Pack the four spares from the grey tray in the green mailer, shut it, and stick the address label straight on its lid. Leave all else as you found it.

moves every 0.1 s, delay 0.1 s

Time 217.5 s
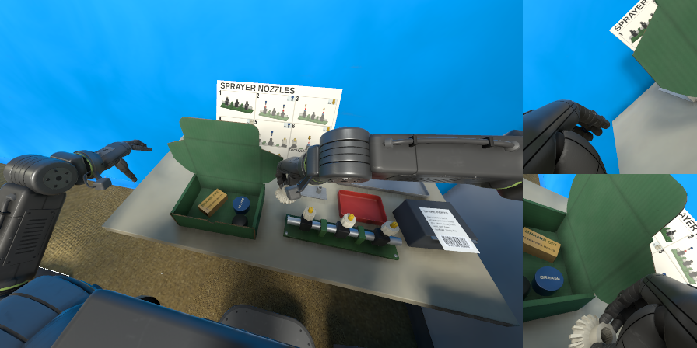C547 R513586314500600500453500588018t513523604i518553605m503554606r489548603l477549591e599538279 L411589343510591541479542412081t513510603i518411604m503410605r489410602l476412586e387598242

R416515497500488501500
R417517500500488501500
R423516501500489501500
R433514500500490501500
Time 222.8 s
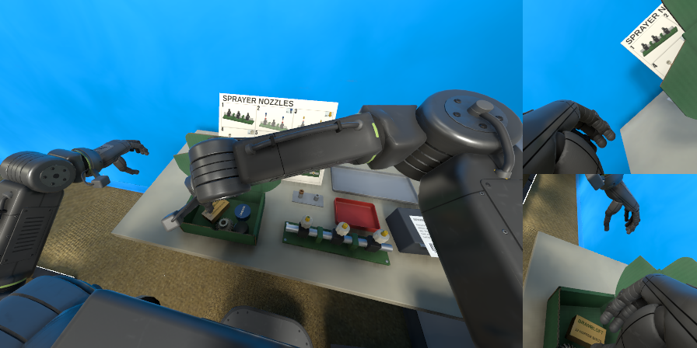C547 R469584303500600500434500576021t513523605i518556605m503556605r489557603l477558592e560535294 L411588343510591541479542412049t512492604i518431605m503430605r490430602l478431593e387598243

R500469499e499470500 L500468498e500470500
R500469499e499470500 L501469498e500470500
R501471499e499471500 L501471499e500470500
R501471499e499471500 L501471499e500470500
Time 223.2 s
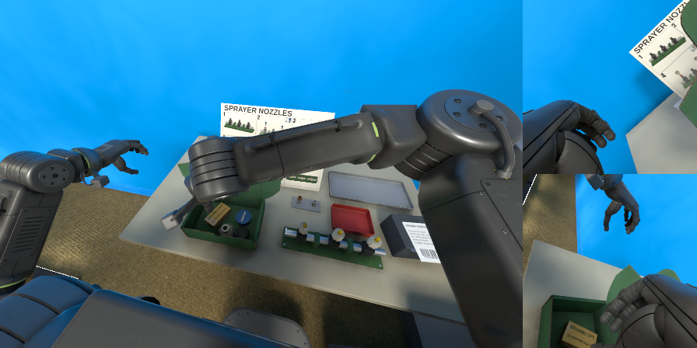C547 R469584303500600500434500576021t513523605i518556605m503556605r489557603l477558592e560535294 L411588343510591541479542412049t512492604i518431605m503430605r490430602l478431593e387598243

R501470499e499471500 L501470499e500470500
R501470498e499471500 L501470499e500470500
R501471498e499472500 L501471499e501471500
R501476498e499474501 L501475499e502473498
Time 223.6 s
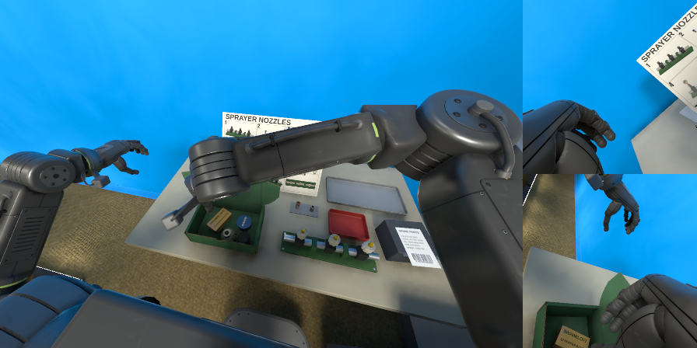C547 R469584303500600500434500576021t513523605i518556605m503556605r489557603l477558592e560535294 L411588343510591541479542412049t512492604i518431605m503430605r490430602l478431593e387598242

R501483499e499481501 L501482498e502480498
hold
hold
hold
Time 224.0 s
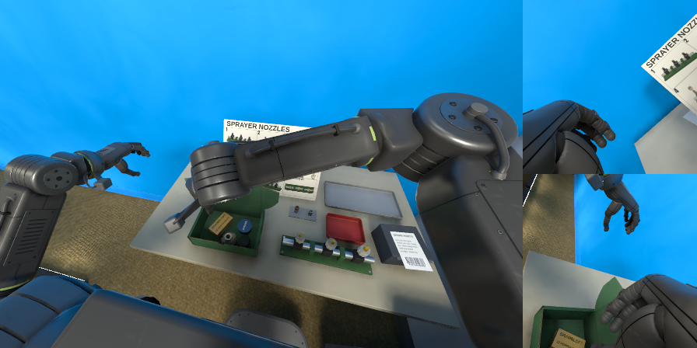C547 R469585303499600500434500576021t513523605i518556605m503556605r489557603l477558592e560535295 L411590343510591541479542412049t512492604i518431605m503430605r490430602l478431593e388598242

L500498499
hold
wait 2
B498502500
B491507501
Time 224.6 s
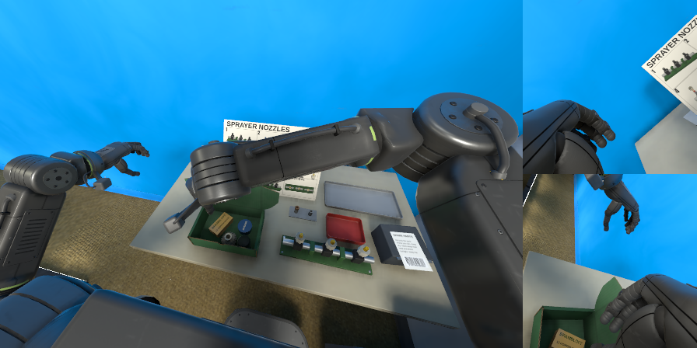C547 R469585303499600500434500576021t513523605i518556605m503556605r489557603l477558592e560535294 L411589343510591541479542412049t512492604i518431605m503430605r490430602l478431593e387598242

B480515502
B469523504
B459530505
B453534506
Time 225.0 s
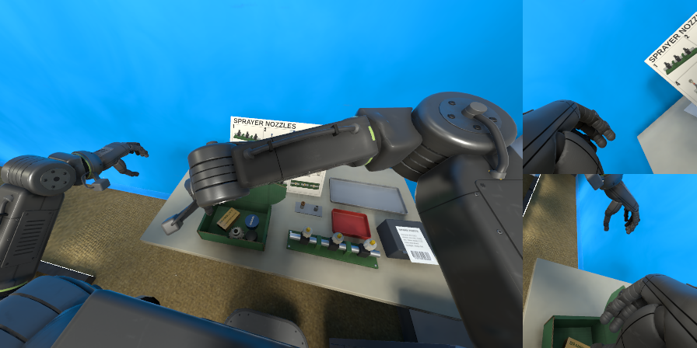C547 R468585302499600500434499575021t513523605i518556605m503556605r489557603l477558592e560535295 L410589342510591541479542412049t512492604i518431605m503430605r490430602l478431593e389598242

B449537506
B448538506
B450537506
B455534506
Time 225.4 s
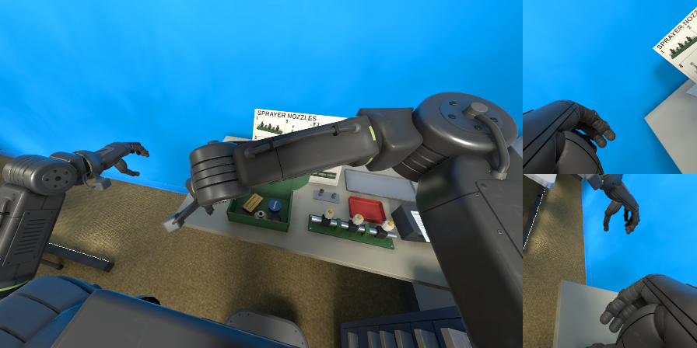C547 R469585303500600500434500576021t513523605i518556605m503556605r489557603l477558592e563535297 L411589343510591541479542412049t512492604i518431605m503430605r490430602l478431593e391598244

B462528505
B471522503
B482514502
hold
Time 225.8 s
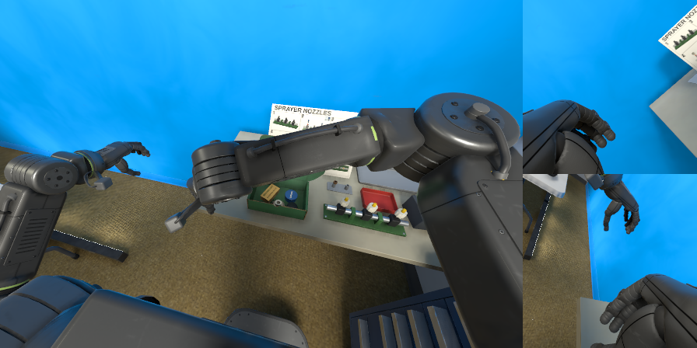C547 R469585303500600500434500576021t513523605i518556605m503556605r489557603l477558592e563535296 L412589343510590541479543412049t512492604i518431605m503430605r490430602l478431593e390598244

hold
hold
hold
hold
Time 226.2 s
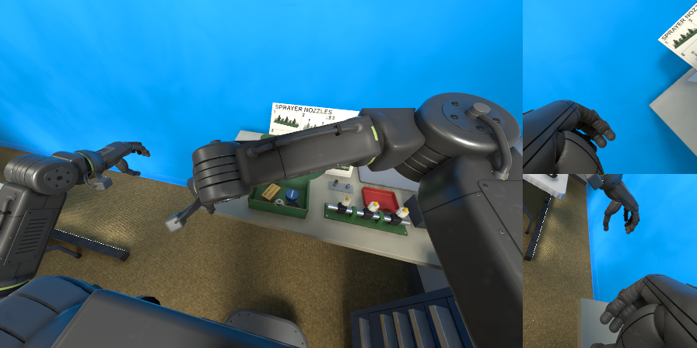C547 R469585303499600500434500576021t513523605i518556605m503556605r489557603l477558592e560535294 L411589343510591541479542412049t512492604i518431605m503430605r490430602l478431593e387597241

hold
hold
hold
R503500501500501501500 L504499501
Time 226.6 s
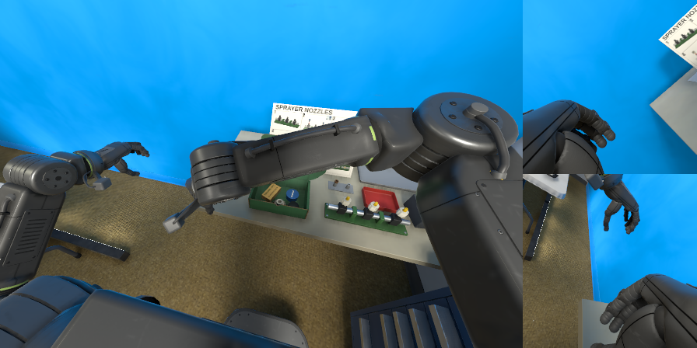C547 R469585303500600500434500576021t513523605i518556605m503556605r489557603l477558592e560535295 L411589343510591541479542412049t512492604i518431605m503430605r490430602l478431593e388598242

R507502505501505505500 L514497505499500499500
R513504511502510509500 L527495510498501498500
R522508519503517516500 L545492518497502496500
R529510526504522520500 L559490525496502495500
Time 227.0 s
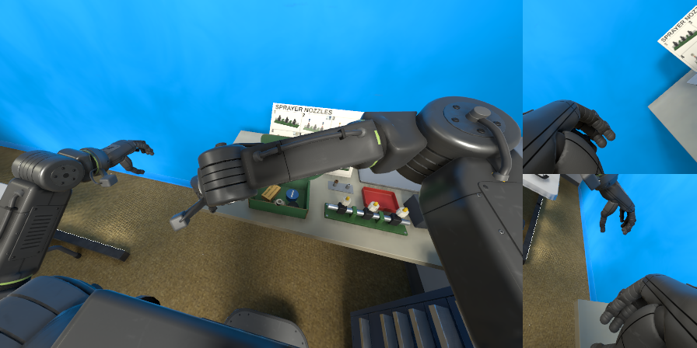C547 R471586305494600501439495579021t513523605i518556605m503556605r489557603l477558592e562536295 L415589345511591540479541411049t512492604i518431605m503430605r490430602l478431593e387597244

R533512531504526524500 L568489529496502494500
R534513532505527525500 L572488531496502494500
R534514532505528525500 L572488530496503493500e499463564
R534514532505528525500 L570489530495502493500e513478567
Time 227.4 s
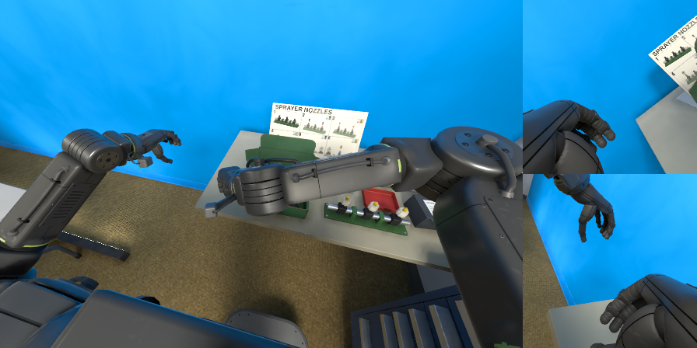C547 R479590315472595510465480592021t513523605i518556605m503556605r489557603l477558592e574546293 L436586354518592535479538410049t512492604i518431605m503430605r490430602l478431593e383588259

R534515532505528525500 L569489530495502493500e531499569
R534515532505528526500 L571488531496502493500e546512570
R534515531505528526500 L574487531496503493500e552510568
R534515531505528526500e517545483 L576486531496504493500e553501564
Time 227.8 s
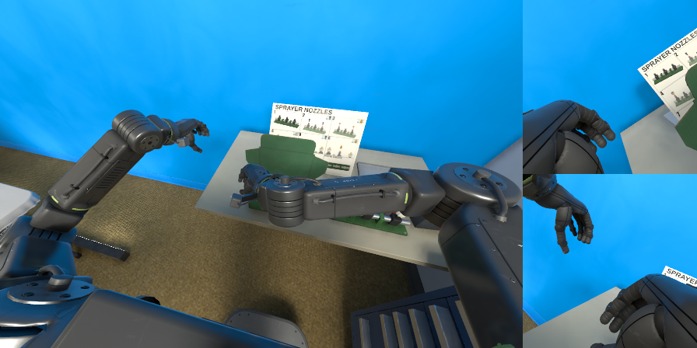C547 R489594325453584526500470596021t513523605i518556605m503556605r489557603l477558592e584560289 L457583363525592529480534408049t512492604i518431605m503430605r490430602l478431593e390585280

R533515531505529525500e512543483 L577486531496504494500e553493559
R532515531505529525500e507542483 L576486531496503494500e553486555
R532515532505529525500e503541483 L576487531496503494500e557486549
R532515531505528525500 L575487530496503493500
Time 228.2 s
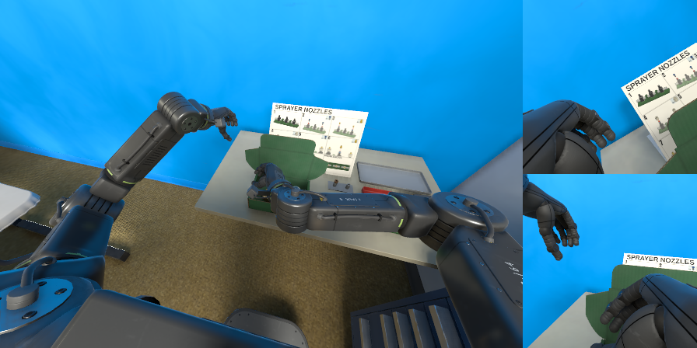C547 R498598336443568546537471588021t513523605i518556605m503556605r489557603l477558592e589574284 L479580373532592523479531407049t512492604i518431605m503430605r490430602l478431593e406584298

R532515532506528525500e494546481 L575489530496503493500
R531516531506528525500e487553477 L576492529496503493500
R530516532506528525500e480557475 L576499527496503494500
R530516531505528525500e473556474 L575504525496502494500
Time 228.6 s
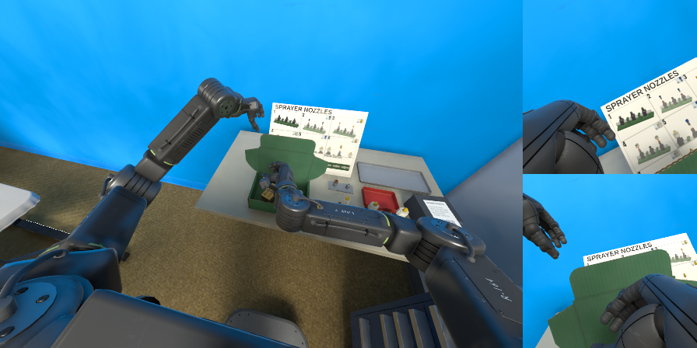C547 R508602348445547569570482569021t513523605i518556605m503556605r489557603l477558592e586592276 L505577383540590517479527406049t512492604i518431605m503430605r490430602l478431593e430580313

R528514529504526523500e468551475 L570508521497502494500
R524513525504523520500e466543477 L561509517497502494500
R517509516503517514500e473529483 L543507511
Re483516490
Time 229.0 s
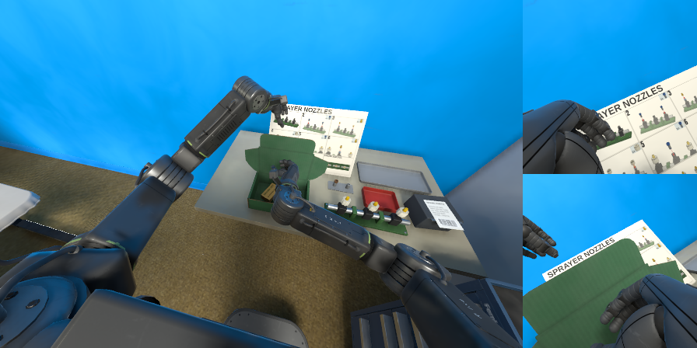C547 R516606356454534582586497550021t513523605i518556605m503556605r489557603l477558592e579603270 L522579389544589512478524405049t512492604i518431605m503430605r490430602l478431593e444578316

hold
hold
R500500500
hold
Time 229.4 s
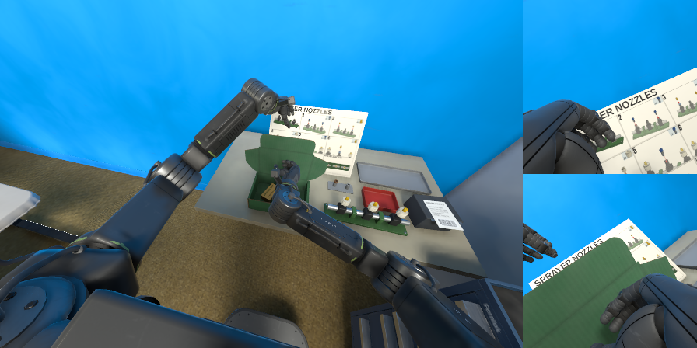C547 R518607358457531585589500545021t513523605i518556605m503556605r489557603l477558592e575608268 L526580390546588512478524405049t512492604i518431605m503430605r490430602l478431593e449578316

L501501498
R501498504 L501505496
R502498509e494502501 L501510493500501500500
R504497514e491504501 L500517491
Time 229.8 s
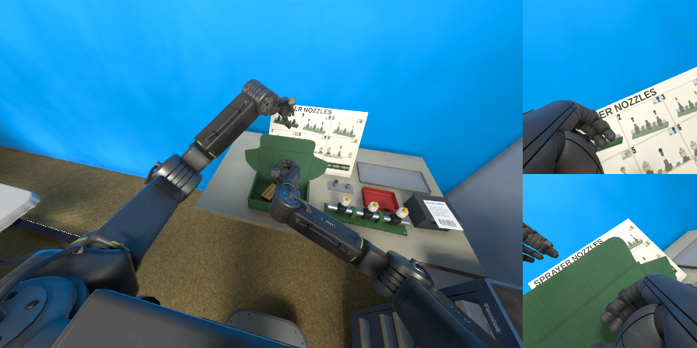C547 R518607359457531585589500545021t513523605i518556605m503556605r489557603l477558592e575608268 L527581389546588512478524406049t512492604i518431605m503430605r490430602l478431593e449578316

R505497518 L498521488
R505497517 L496519482
R504497515 L494515477
R503499510 L494509473
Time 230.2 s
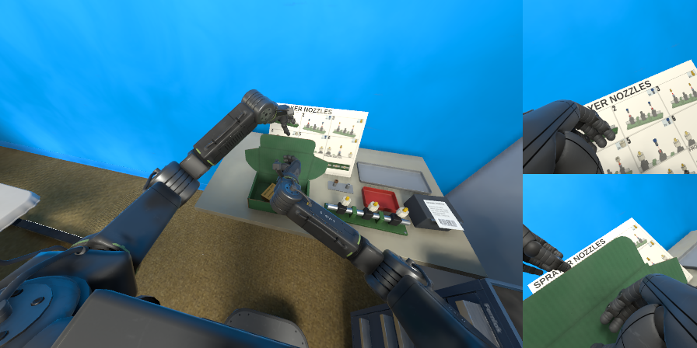C547 R519606364457531585589500545021t513523605i518556605m503556605r489557603l477558592e573608268 L526587386546588512477524406049t512492604i518431605m503430605r490430602l478431593e447582314

L494507472
L495505475
R500500500 L496505480t501500500
R500501500 L497506484501500500500
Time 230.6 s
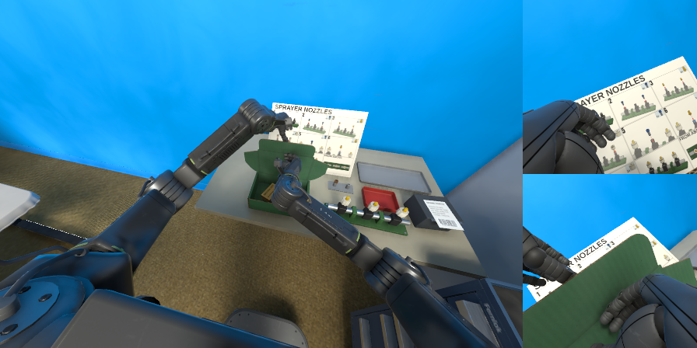C547 R520606366457531585589500545020t513523605i517555605m503556605r489557603l477558592e572607270 L524589378546588512478524406047t513490604i518431605m503430605r490430602l478431593e442587312

R500502500502500501500 L498506486502500499500
R500503500504500502500i501503501 L498508487502500499500t500504500
R500504501506500504500 L498509486503500499500
R501505501508500504500i501505501 L498511486503500499500t499505500
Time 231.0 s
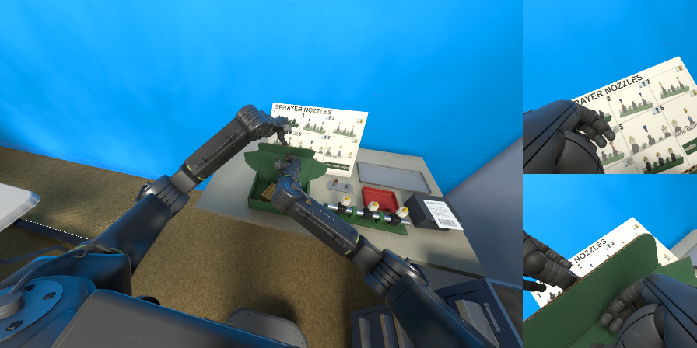C547 R520607366457528586589500545019t513523605i517553605m503556605r489557603l477558592e572608269 L523590375547587513478526406045t513488604i518431605m503430605r490430602l478431593e439590311

R501505501509500505500 L498513486503500499500t499506500
R501506501510500505500i500506502 L498515487t499506500
R501508501510500505500 L499516487t498506500
R501511502511500506500i500507502 L499518488t498508500e492508493
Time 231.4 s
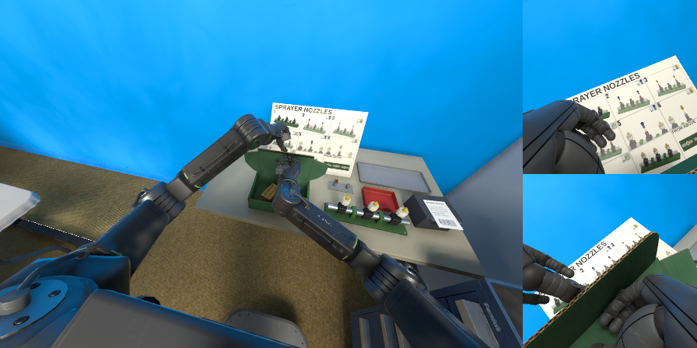C547 R520608367456518588589500545019t513523605i518553605m503556605r489557603l477558592e572610267 L522593371548587515478529407045t514488604i518431605m503430605r490430602l478430593e437593308

R500514500511500506500 L499520490499500501500e494507494
R498520494i500508501m501501500 L500521495498500501500t498509500
R497524485i500508501 L501521500497500501500m500501500l499498499
R494527473500500500500m500501500 L502521505497500501500t497509500l499498499
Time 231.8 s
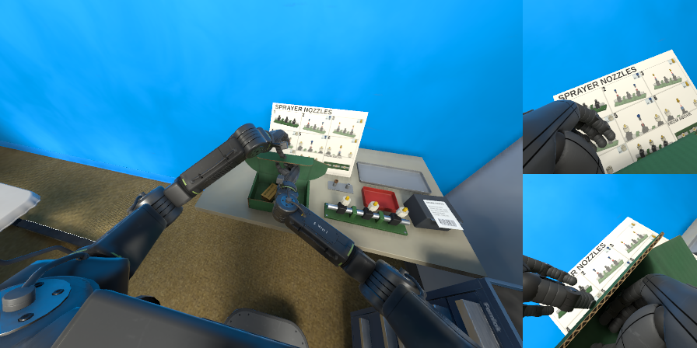C547 R519613366455506589589500545022t513523605i518558606m504556605r489557603l477558592e570613264 L522599368547587514478527406049t514492604i518431605m503430605r490430602l477430593e434596306

R493527466498500499500i500502500 L503520508497500501500t498499500i500503500m500502500r500503500l499497499
R494520471i500497499 L503520510497500501500t499495500i500502500m500501500l500500498
R496512482498500499500i500495499 L503519510497500501500t499488500i500504500m500501500r500505500l500503498
L503518509497500501500t500482499i500507500m500503500r500504500l500504499
